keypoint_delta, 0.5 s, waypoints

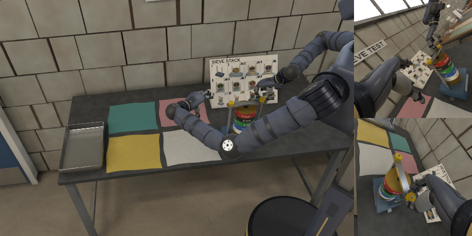R 399 1037 1218, -1 100 -1, -81 0 59, 21, tips 15 26 124, 24 61 126, 6 62 125, -10 43 56, -22 42 51. L 101 997 1119, 38 82 43, -54 58 -61, 96, tips 15 12 123, 21 -106 124, 4 -106 125, -13 -107 122, -28 -104 102. Base. Camera 1324, -2 69 72, 100 3 0

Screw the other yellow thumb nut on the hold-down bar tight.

R500500499506500495496500506t500496499i500505500m500504500r500500500l501500501 L500500500i500500500m500500500 B500500500
